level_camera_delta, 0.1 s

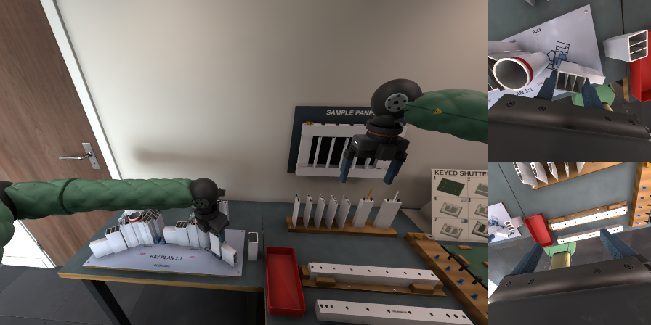R 338 268 420, 0 100 0, 100 0 -7, 110. L -99 522 445, 9 99 13, 81 0 -59, 45. Base. Camera 641, 0 46 89, 100 0 0

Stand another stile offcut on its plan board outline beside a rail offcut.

R500500500 L500516500500500500491 B500500500
